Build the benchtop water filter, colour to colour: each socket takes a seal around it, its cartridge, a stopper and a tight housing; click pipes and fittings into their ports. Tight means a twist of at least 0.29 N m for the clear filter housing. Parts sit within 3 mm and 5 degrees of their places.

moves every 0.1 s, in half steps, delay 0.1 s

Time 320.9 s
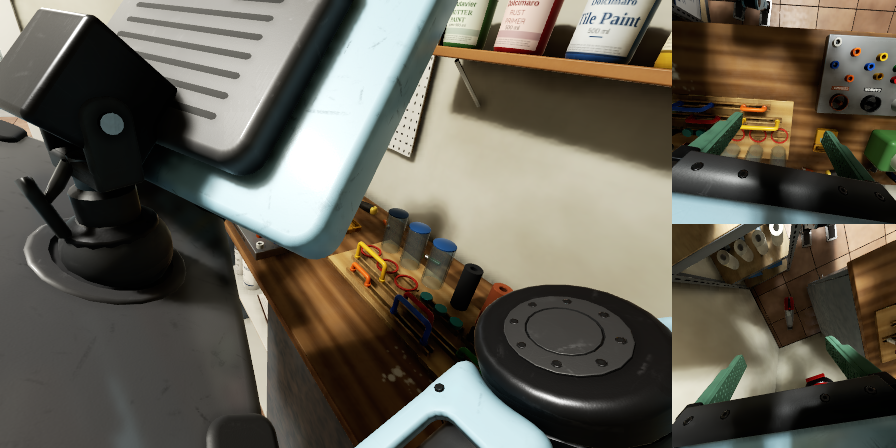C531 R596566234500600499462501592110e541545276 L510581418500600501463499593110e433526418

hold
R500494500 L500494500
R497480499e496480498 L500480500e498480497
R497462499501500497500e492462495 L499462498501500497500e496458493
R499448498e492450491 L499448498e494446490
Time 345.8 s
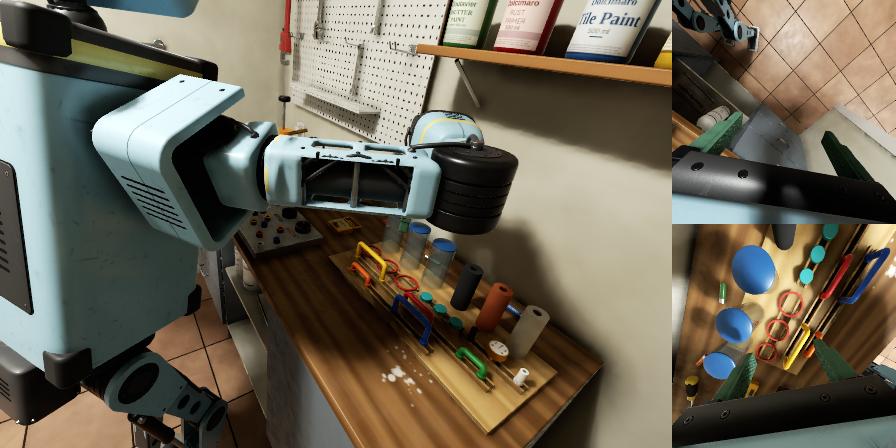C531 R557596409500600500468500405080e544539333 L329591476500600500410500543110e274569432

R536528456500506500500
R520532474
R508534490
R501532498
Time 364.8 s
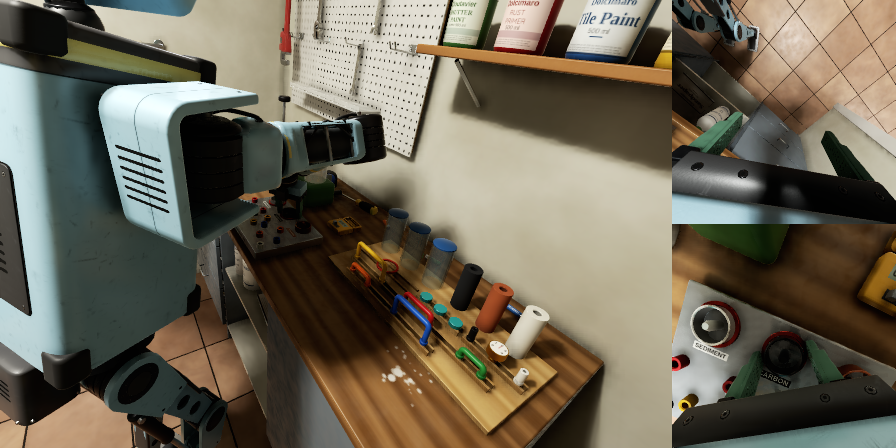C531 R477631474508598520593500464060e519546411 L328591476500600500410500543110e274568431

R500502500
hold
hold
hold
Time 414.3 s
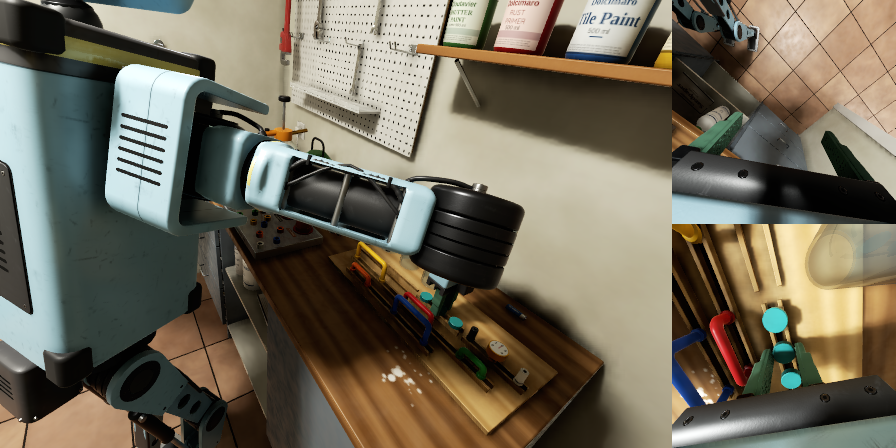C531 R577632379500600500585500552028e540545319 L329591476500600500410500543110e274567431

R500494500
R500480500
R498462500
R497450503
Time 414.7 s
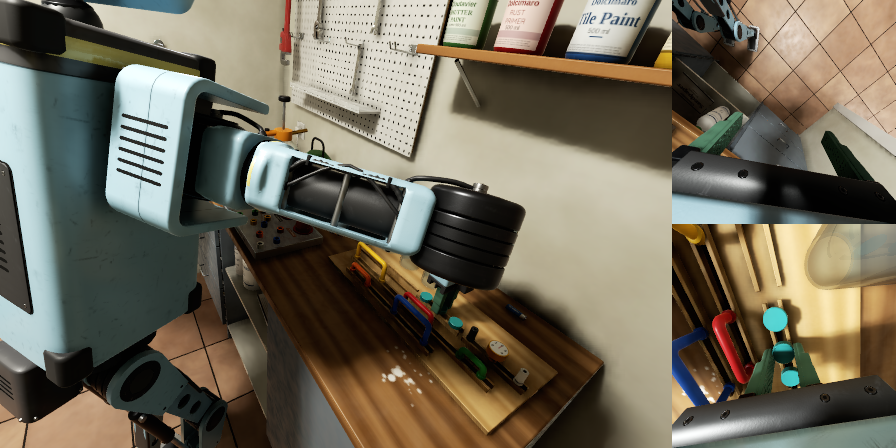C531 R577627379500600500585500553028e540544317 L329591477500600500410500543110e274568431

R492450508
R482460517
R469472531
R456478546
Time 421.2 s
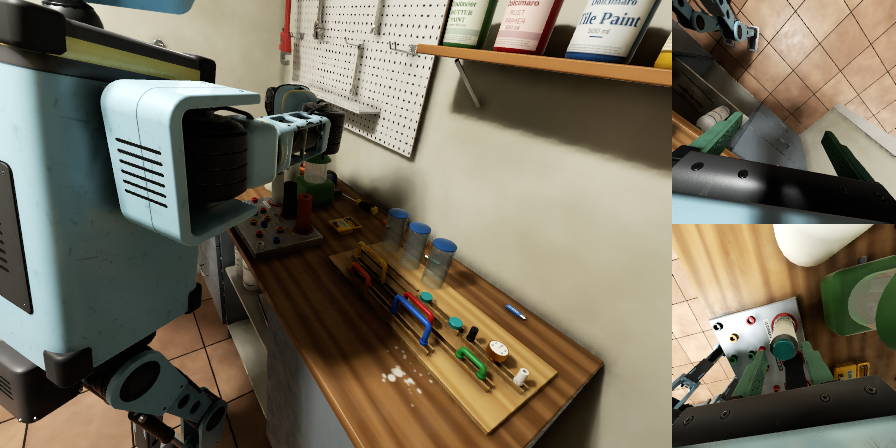C531 R463599494500600500585500553048e498545424 L329591476500600500410500543110e274568431

R538484463500508500500
R558494444500512500500
R574500427500516500500
R584502417498518500500
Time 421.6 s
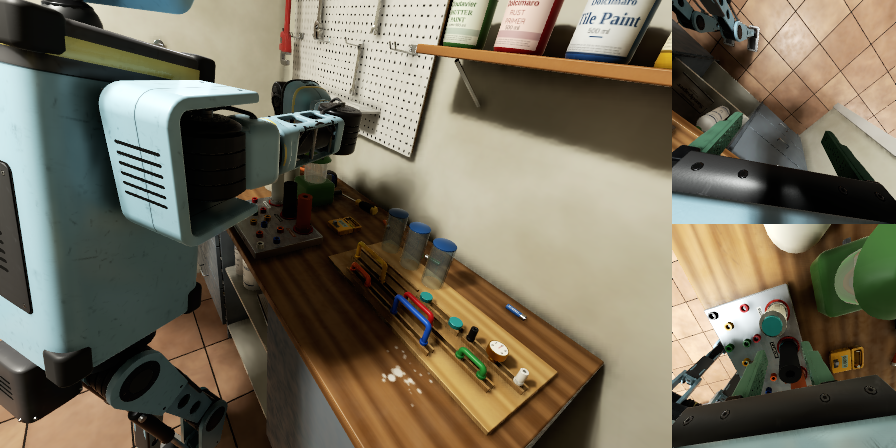C531 R473596484501600500589499546048e514544415 L329591477501600500410500543110e274568431

R587500414498518500500
R587502414498518500500
R587502414498518500500
R587502414500518500500
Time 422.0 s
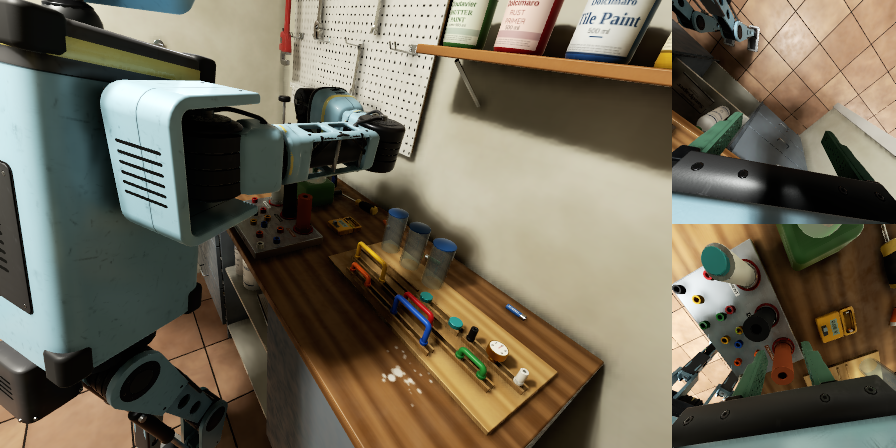C531 R492596465500600500594500534048e532545395 L329591476501600500410500543110e274568431

R587500414500518500500
R587500414498518500500
R587502414498520500500
R587502414498520499500e529492394
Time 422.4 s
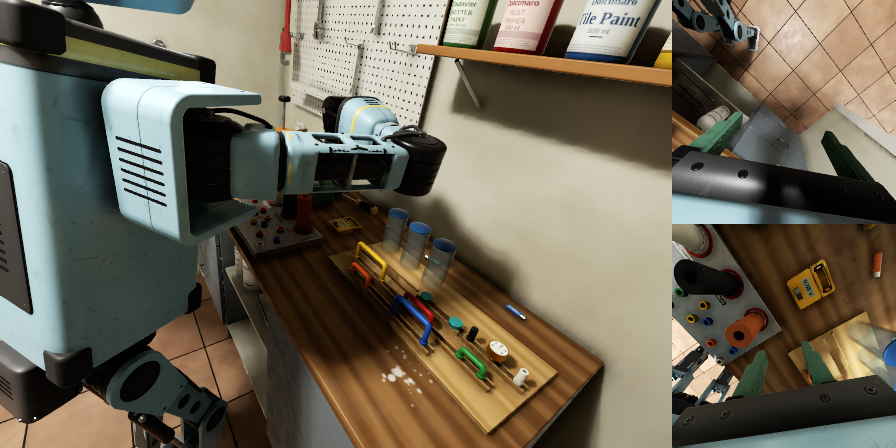C531 R512596446500600500598500520048e543546372 L329591476501600500410500543110e274568431

R587500414498518499500e521488396
R588500416500518500500
R587502414500518500500
R587498414500518500500
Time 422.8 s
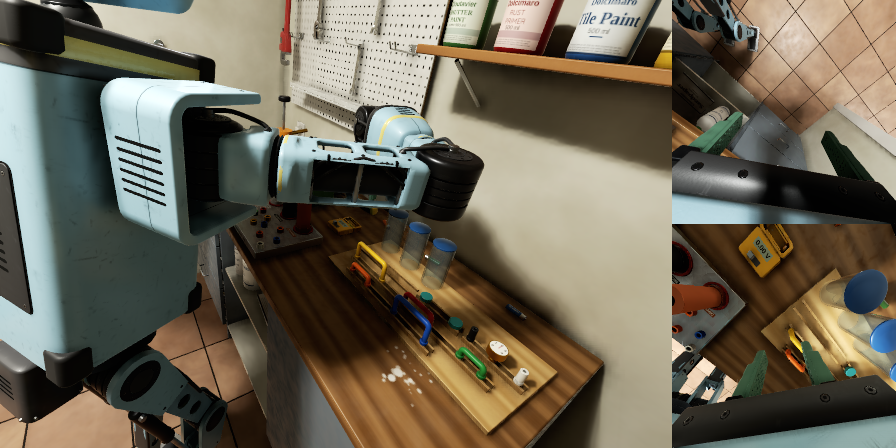C531 R532596427500600500600500505048e546544348 L329591476500600500410500543110e274568431

R587500414498518500500
R588502416498518499500
R588502416500518498500
R586502416500518500500
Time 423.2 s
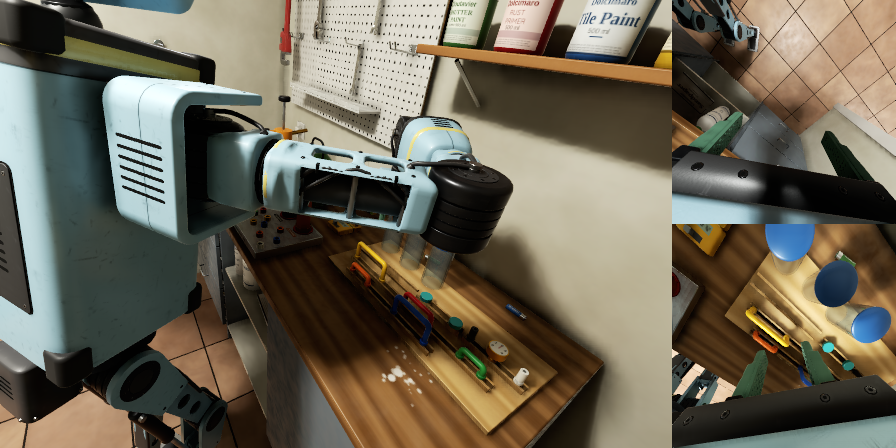C531 R551596408500600499600500491048e543543329 L329591476501600500410500543110e274568431

R582510417500518500500
R576522425500516498500
R555538449500512498500
R528554474
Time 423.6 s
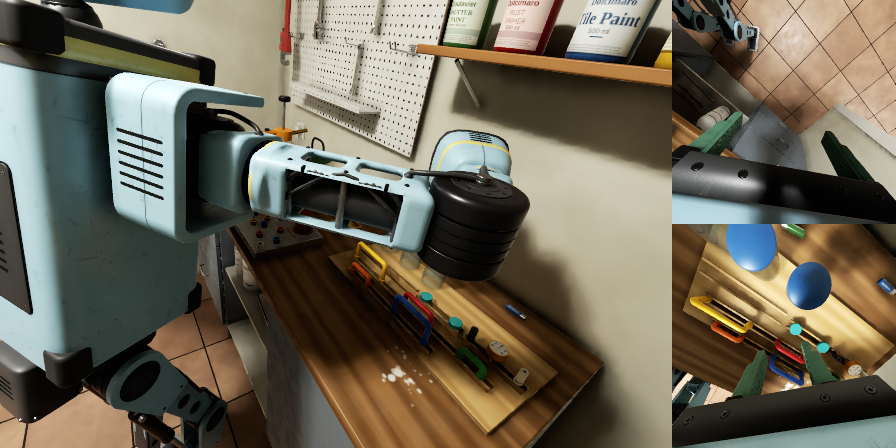C531 R569601390500600500598499478048e540542318 L329591476501600500410500543110e274568431

R510574491498502500500
R503588497
R500578500
R500552500
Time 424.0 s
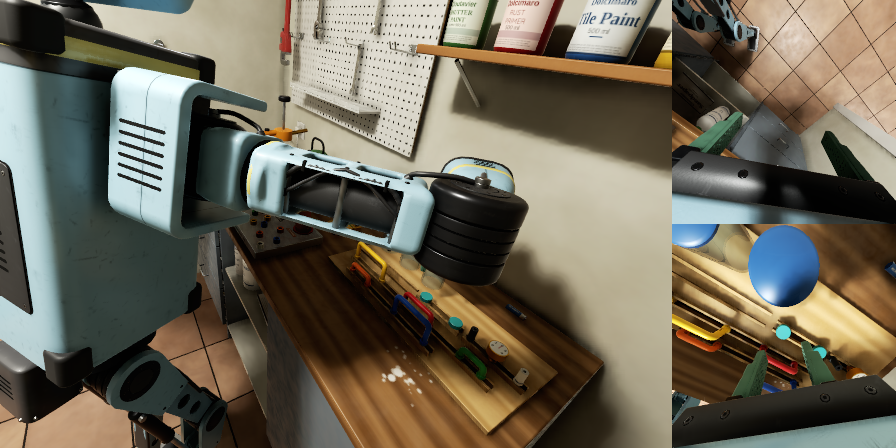C531 R571617388500600498597500477048e541544320 L329591477500600500410500543110e274568431

R500526500
hold
hold
hold
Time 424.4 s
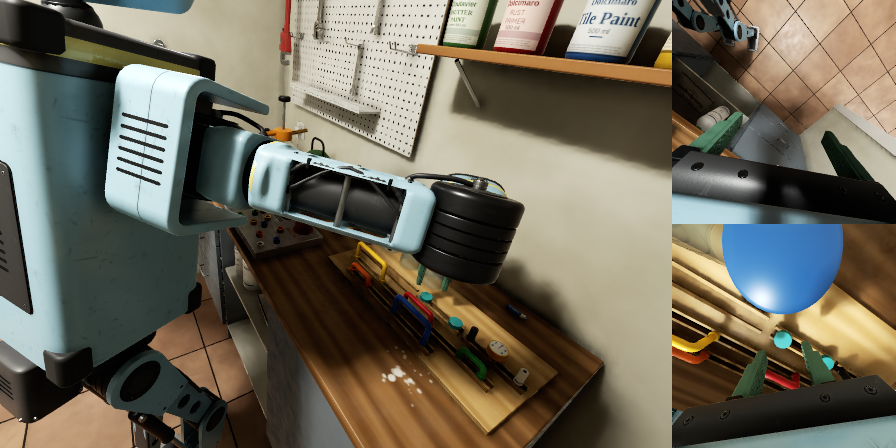C531 R571622388500600499597500477048e541544321 L329591476500600500410500543110e274568431

hold
R500520502502500500500
R499540502
R499548502
R500542502
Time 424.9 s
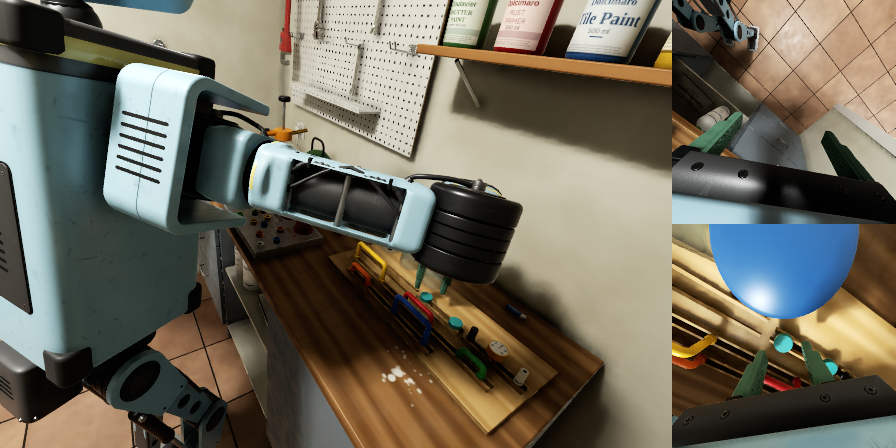C531 R570627389500600500597500477048e541546323 L329591476500600500410500543110e274568431

R500526500
R500508500502500500467
hold
hold
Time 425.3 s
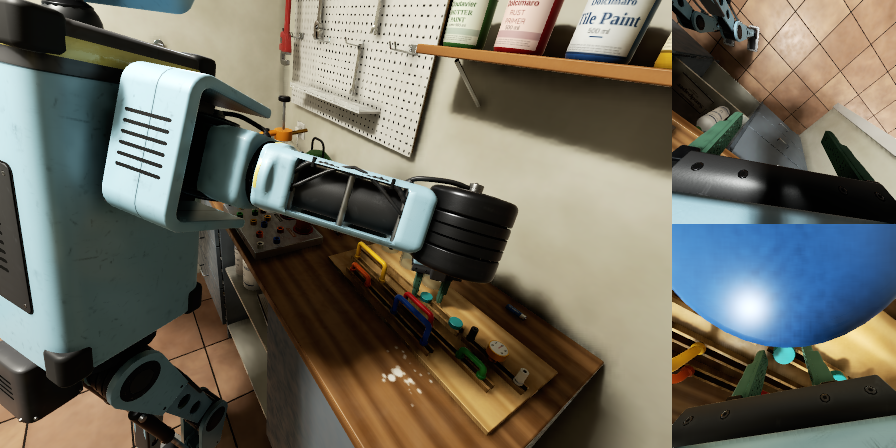C531 R571632389500600500597500477038e542546323 L329591476500600500410500543110e274568431

hold
R500496500
R500482500
R499466502
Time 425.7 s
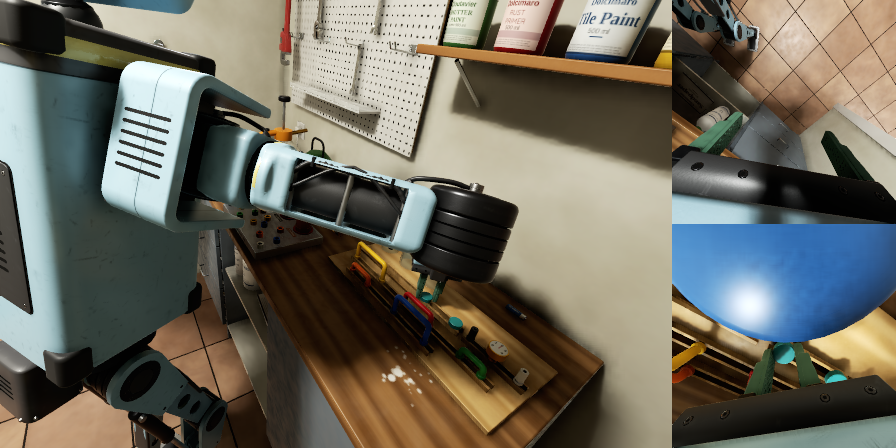C531 R571631389500600500597500477028e542546323 L329591476500600500410500543110e274568431

R490456509
R478452518
R459446535
R442442554
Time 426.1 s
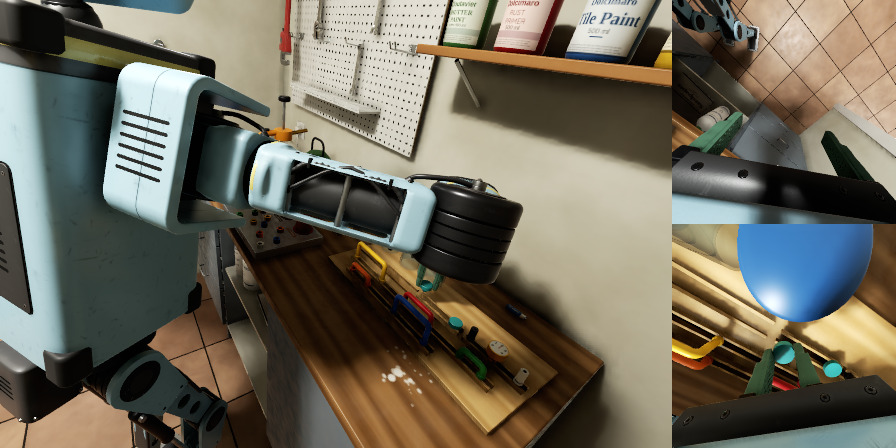C531 R567621392501600500597499477028e541544322 L329591476500600500410500543110e274568431

R427442568
R418446575e515498550
R413456578
R406462586
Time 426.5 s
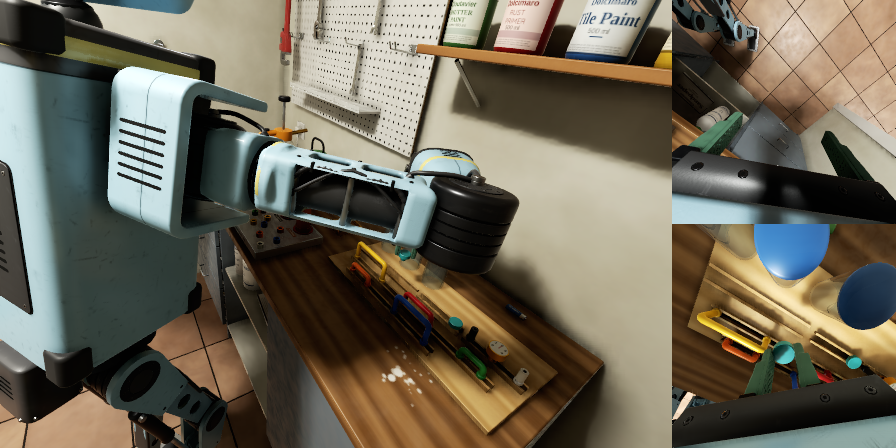C531 R551609407501600500597499477028e544545332 L329591476500600500410500543110e274568431

R404472584
R406478584
R408478585500500502500
R408476585
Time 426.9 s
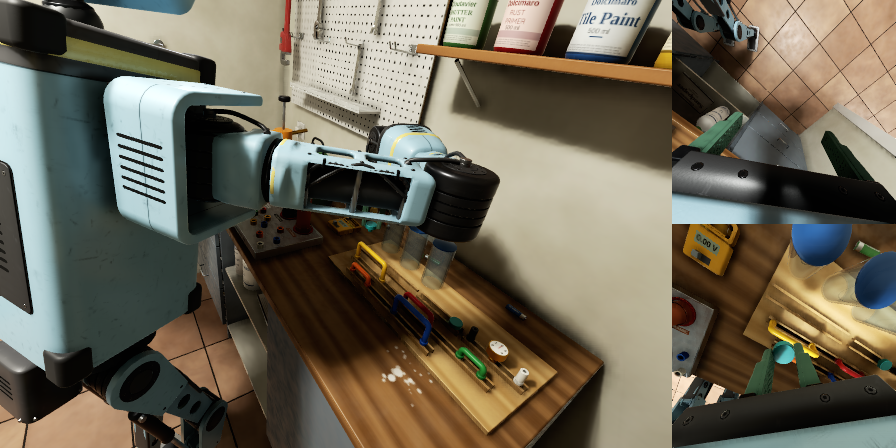C531 R530603426501600500597499477028e546546353 L329591476500600500410500543110e274568431

R408476583e487494609
R408478583e478490609
R408478583
R406480584
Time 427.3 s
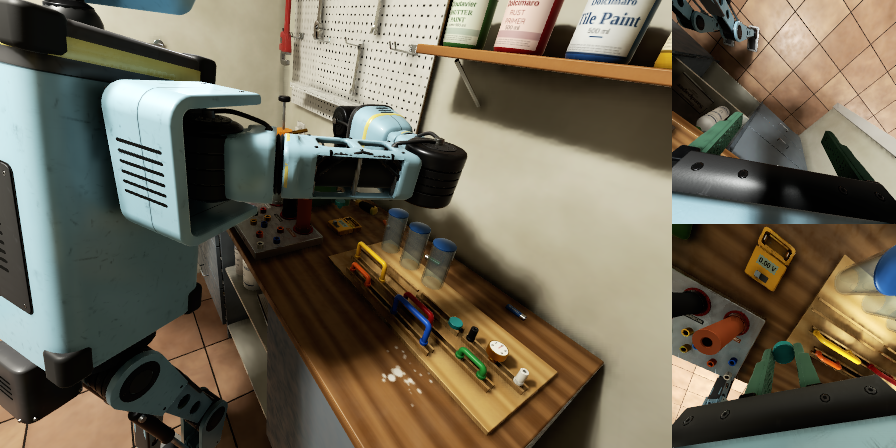C531 R509597444501600500597499477028e541544377 L329591476500600500410500543110e274568431

R406490586
R406500586
R411506581
R418508575
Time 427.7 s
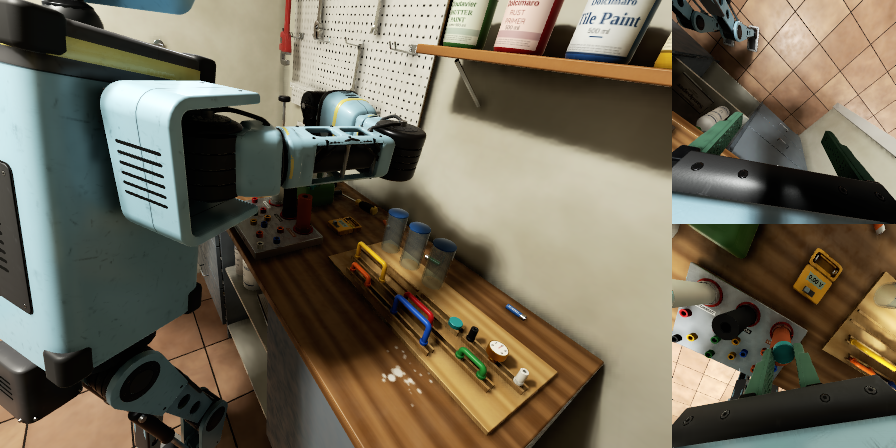C531 R488596463501600500597499477028e528545400 L329591476500600500410500543110e274568431

R440508555
R463506534
R484502517
hold
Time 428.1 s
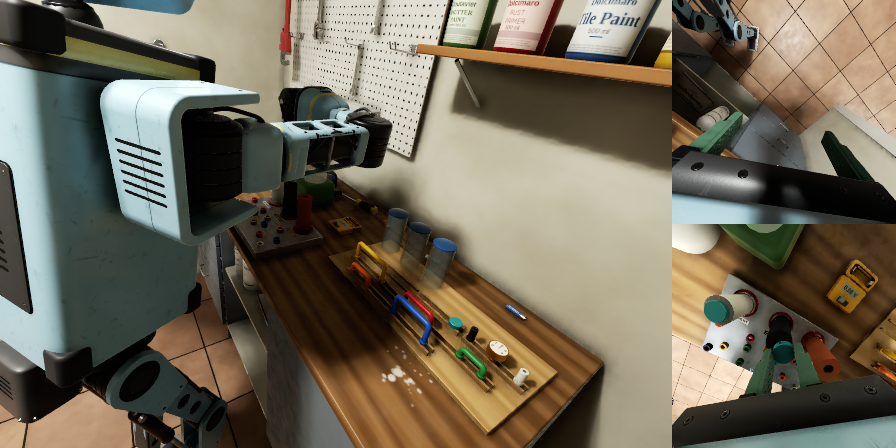C531 R476597474501600500597499477028e520545410 L329591477500600500410500543110e274568431

hold
hold
hold
R500504498
R500510498
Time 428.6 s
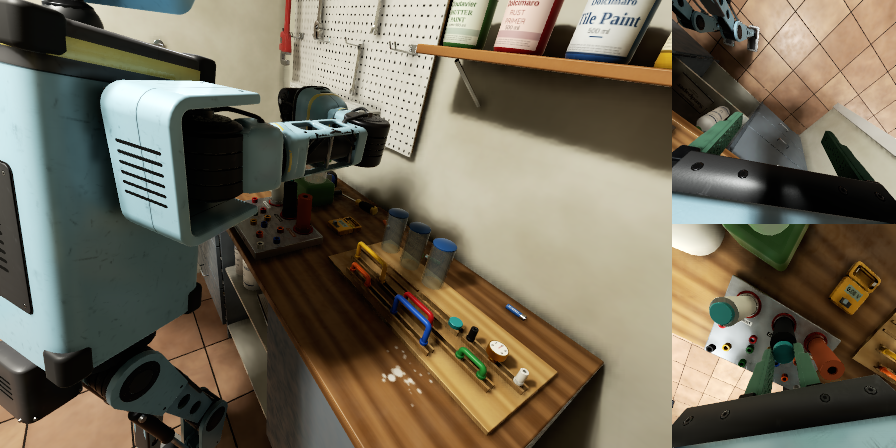C531 R476597474501600500597499477028e520546410 L329591476500600500410500543110e274568431

R500512500
R500510500
R498510500
R498512500
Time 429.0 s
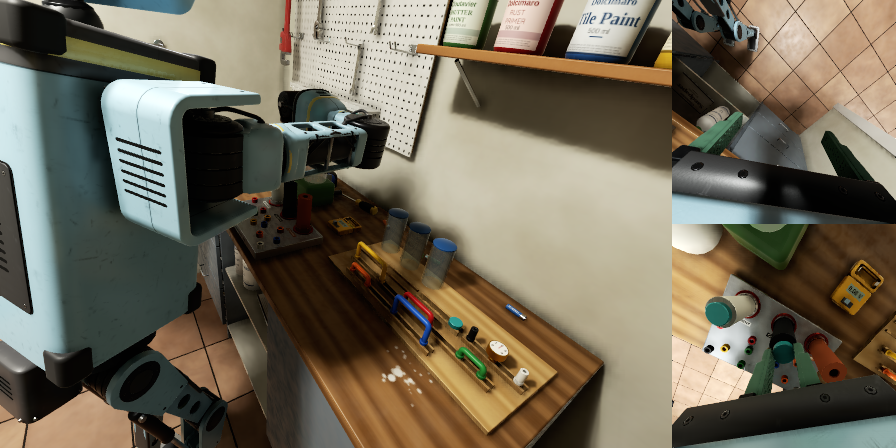C531 R476600474501600500597499477028e520547410 L329591476500600500410500543110e274568431

R500512500
R500512500
R502516500
R502518500
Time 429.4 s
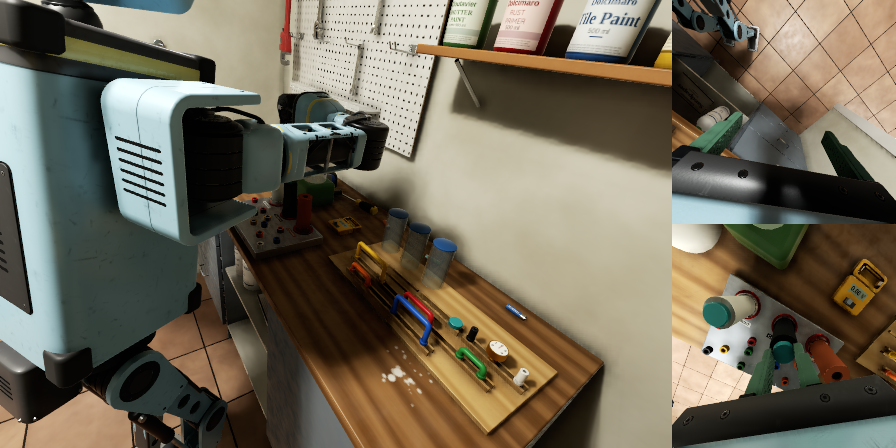C531 R476601474501600501597500477028e520548410 L329591476500600500410500543110e274568431

R501522498498500500500
R501524498
R501526498
R501528498
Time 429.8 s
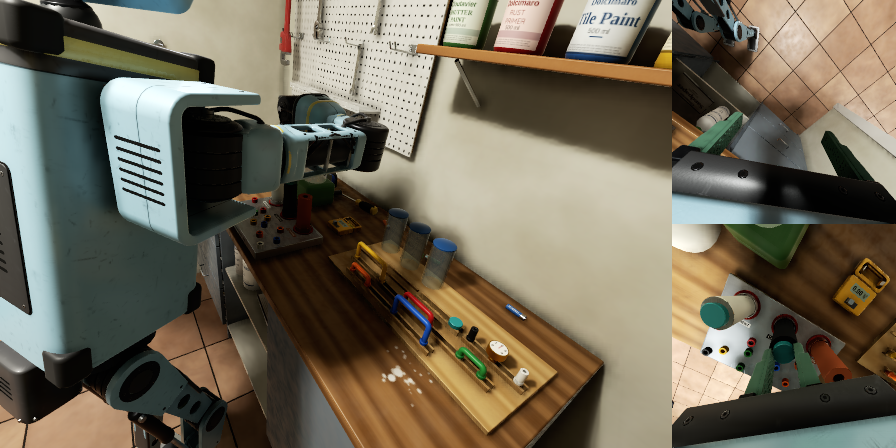C531 R476602474500600501597500477028e520548409 L328591476500600500410500543110e274568431

R501532498
R501536498
R502502501498500500500
R502502500 L503500503
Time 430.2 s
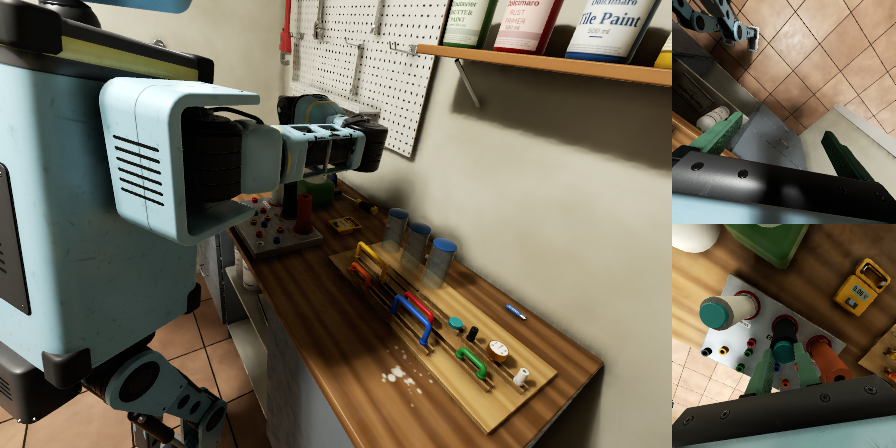C531 R476602474501600501597500477028e519548410 L328591476500600500410500543110e274568431

hold
hold
hold
hold
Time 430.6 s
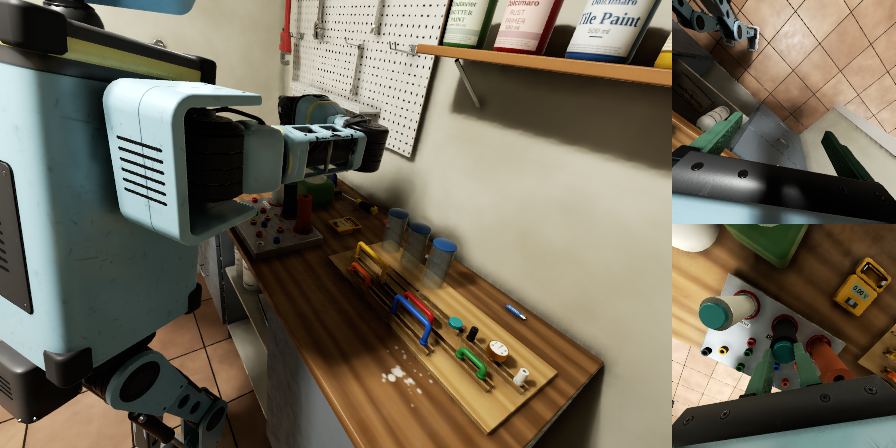C531 R476602474500600501597500477028e520548410 L329591476500600500410500543110e274568431

R502502500498500500520
hold
hold
hold
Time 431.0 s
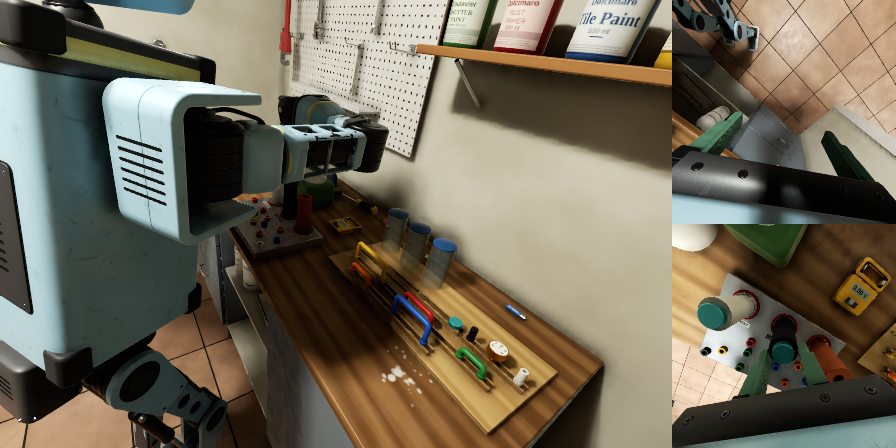C531 R476603474500600500597500477048e520549409 L329591476500600500410500543110e274568431

R500494500
R500480500
R501470498
R510472489500498500500
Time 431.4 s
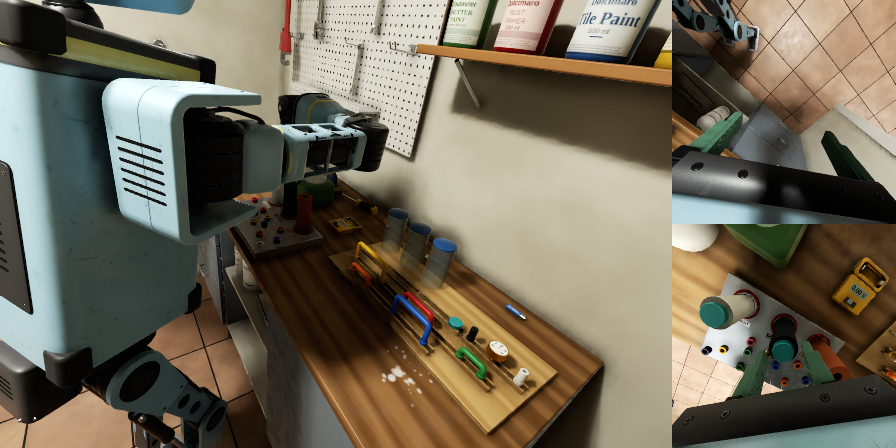C531 R476600474500600500597500477048e520547409 L329591476500600500410500543110e274568431

R525480475500494500500
R548490455500492500500
R566498436500490500500
R577502422500486500500
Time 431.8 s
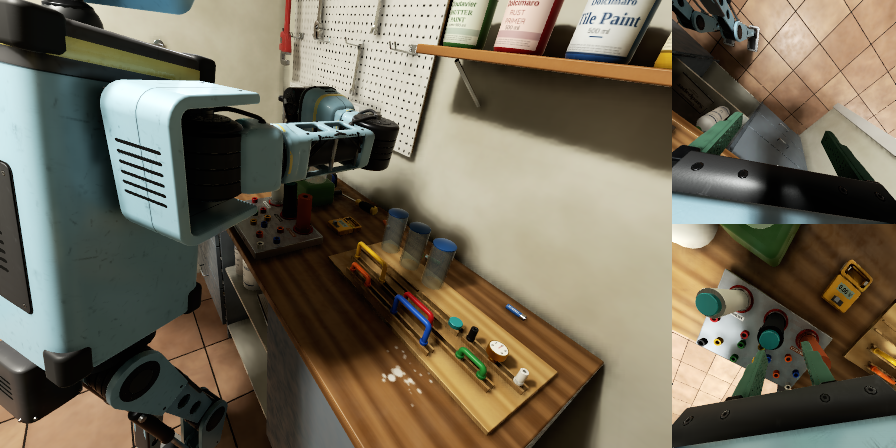C531 R484596466500600500598500482048e529546399 L329591477501600500410500543110e274568431

R584504417500484500500
R586504416498484500500
R586502416498486500500
R586502416498486500500
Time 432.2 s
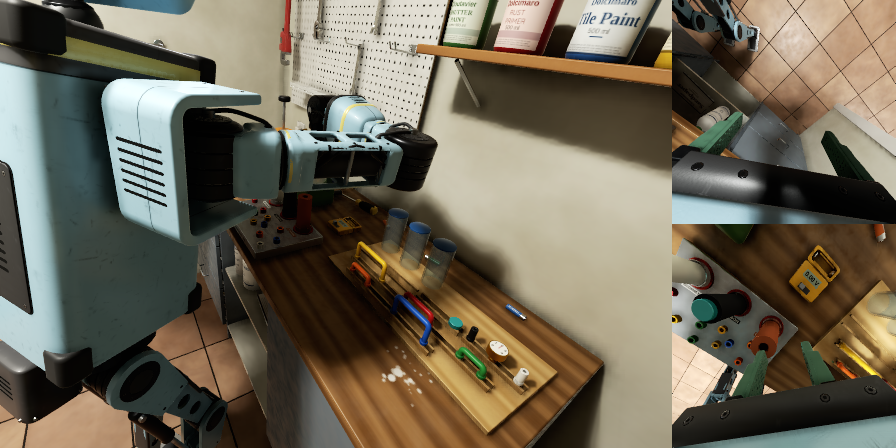C531 R503596448500600500600500493048e541546377 L329591476501600500410500543110e274568431

R585504414498484499500e528490392
R587504414500484498500
R586502416500486500500
R586502416498486500500
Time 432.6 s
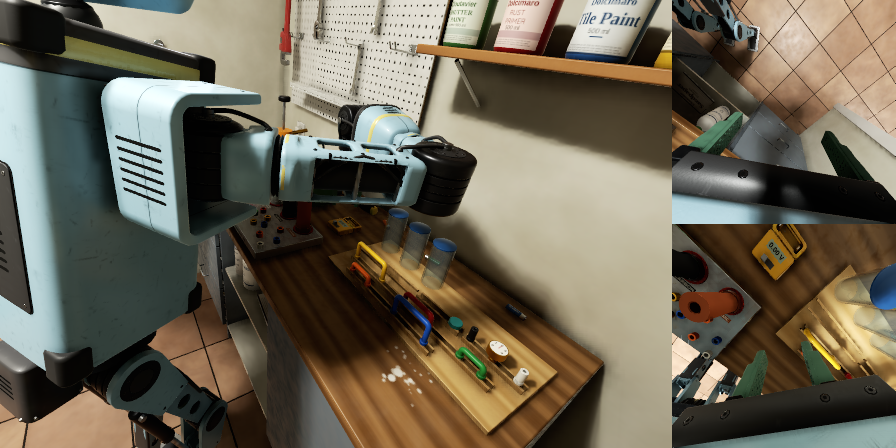C531 R522597429500600500600500505048e546545352 L329591476501600500410500543110e274568431

R586502416498484500500
R586502416500484500500
R586502416500484498500
R586502416498484499500
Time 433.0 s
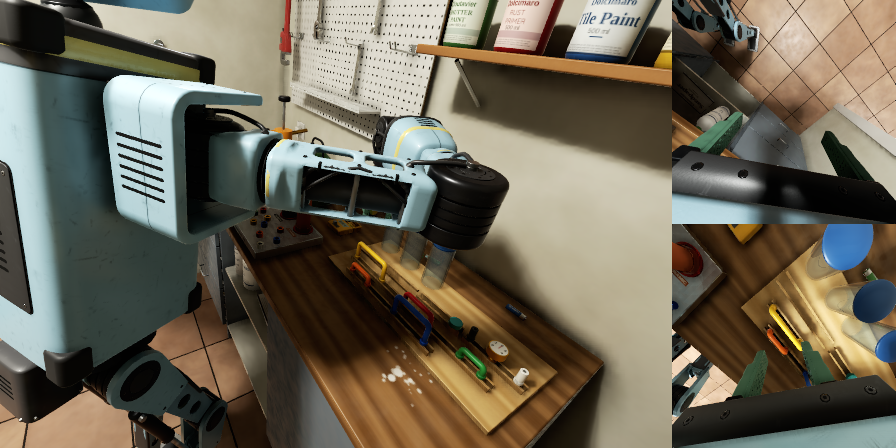C531 R541597410500600500599500517048e544543330 L329591476501600500410500543110e274568431

R586506416498486500500
R586512416500486500500
R583524419500484498500
R579540422500486498500
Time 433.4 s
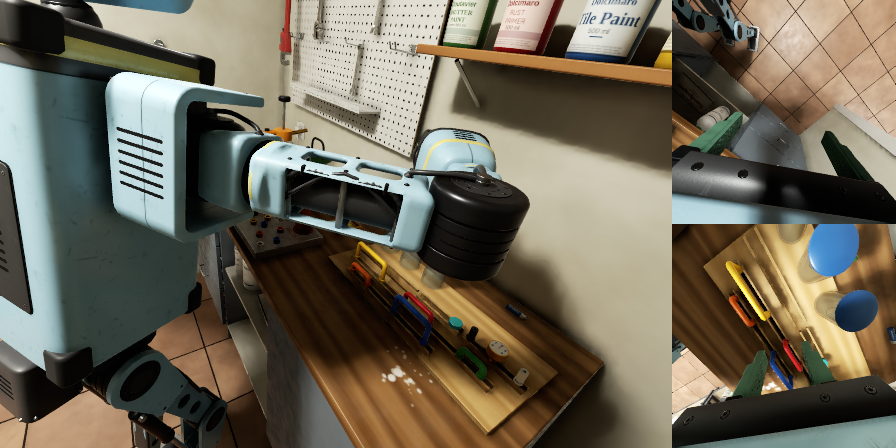C531 R562600390500600500596500529048e539541316 L329591476501600500410500543110e274568431

R576556427500486500500
R573562430500486500500e493506479
R565560438500488498500
R550552452500492498500
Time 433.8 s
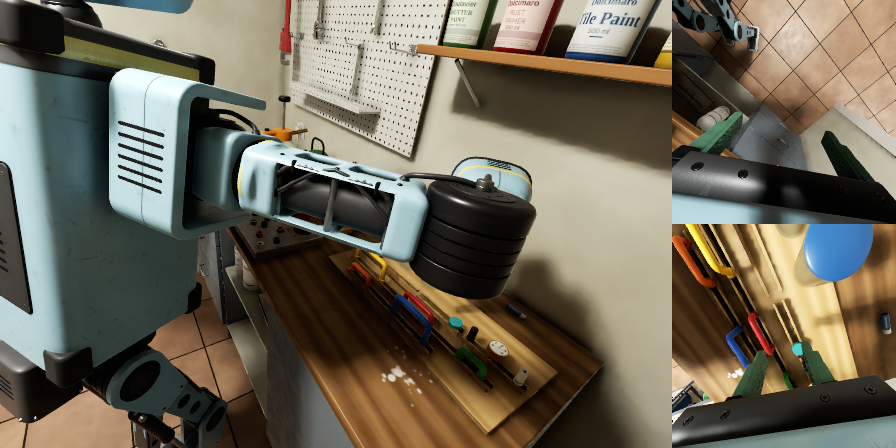C531 R578613374500600500592500539048e537542311 L329591476500600500410500543110e274568431

R533544467500494498500
R517538485
R505530497
R500516500
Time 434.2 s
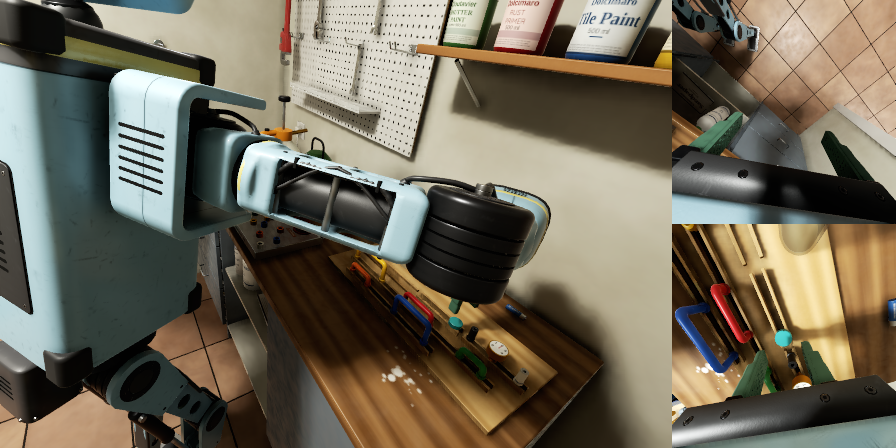C531 R583622370500600500591500541048e537542312 L329591476500600500410500543110e274568431

hold
hold
R498518500
R498536500500500502500
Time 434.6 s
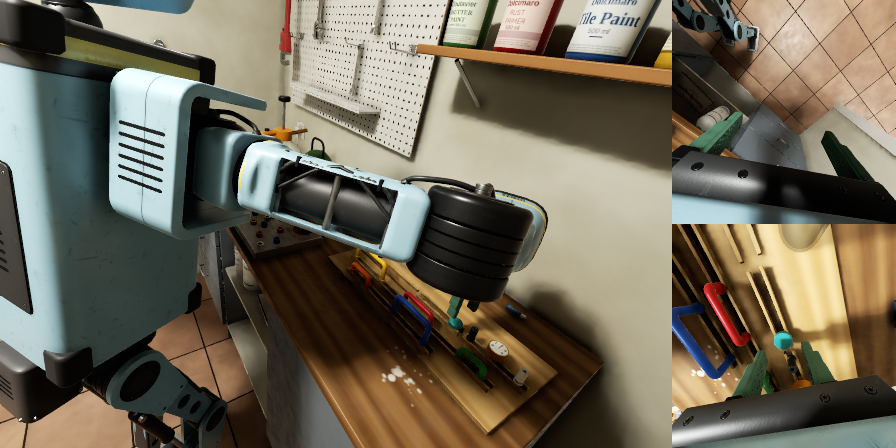C531 R583624370501600500591499541048e537542312 L329591476500600500410500543110e274568431

R498544500
R499540502
R500524500
R500506500500500500467
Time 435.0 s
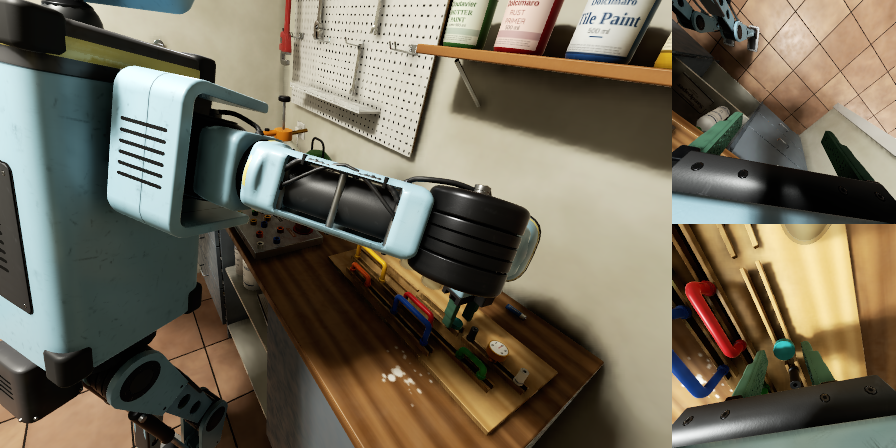C531 R582631370500600500591501541048e539544315 L329591476500600500410500543110e274568431

hold
hold
hold
R500498500
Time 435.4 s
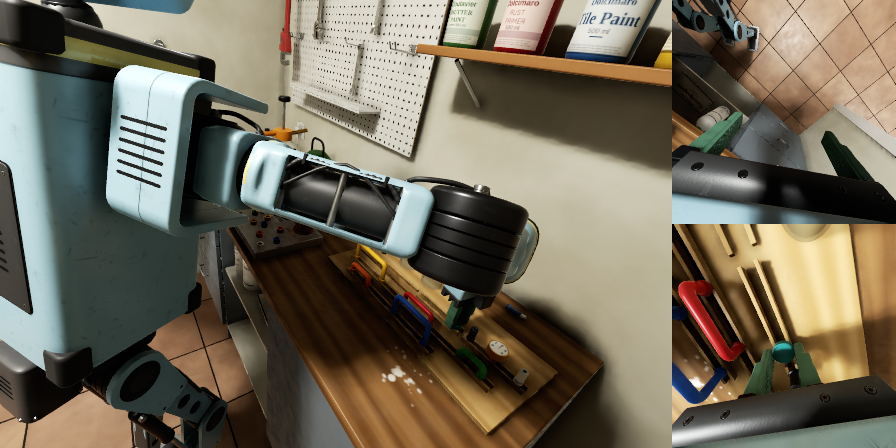C531 R583632370500600500591501541028e539544315 L329591476500600500410500543110e274568431

R500486500
R498470500
R493460504
R488458511
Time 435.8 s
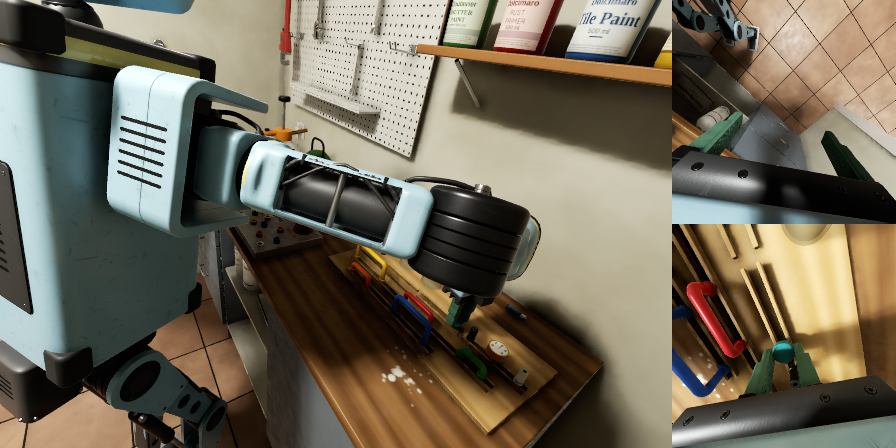C531 R582627370500600500591500541028e538543313 L329591476500600500410500543110e274568431

R472464526
R455470541
R438470557
R423468571
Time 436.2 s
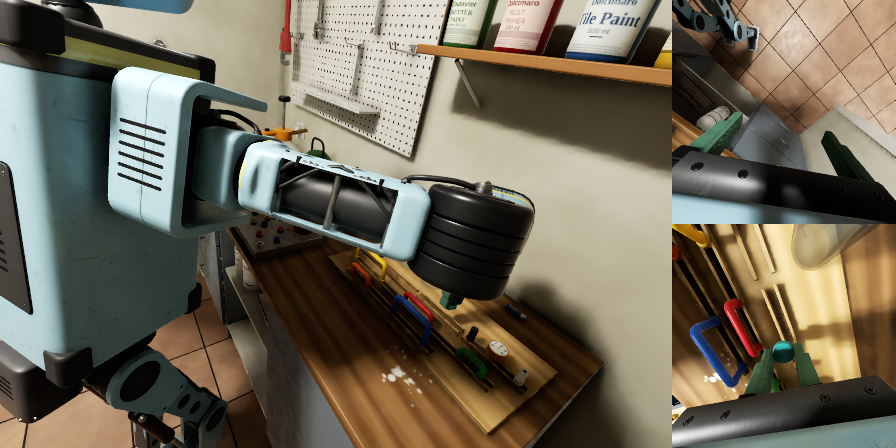C531 R574619377500600500591500541028e538542313 L329591476500600500410500543110e274568431

R417470577
R415472578
R416474577
R415476578
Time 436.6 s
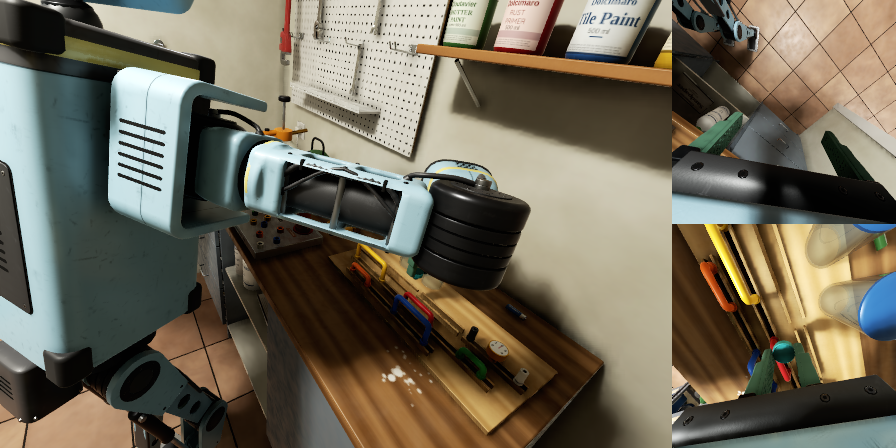C531 R556613394500600500591500541028e541543321 L329591476500600500410500543110e274568431

R413476578
R415474578e518504572
R415474578
R417474577
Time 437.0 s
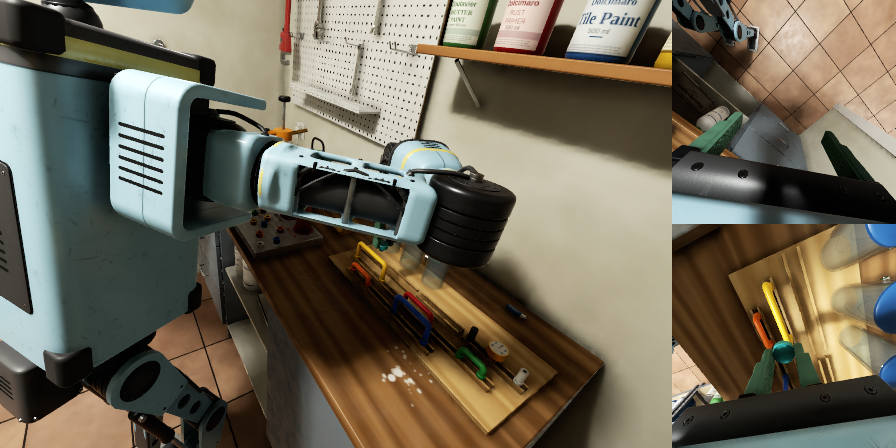C531 R537607411500600500591500541028e545545337 L329591476500600500410500543110e274568431

R415476578
R415476578
R413476578e494496605
R415474578e486492607
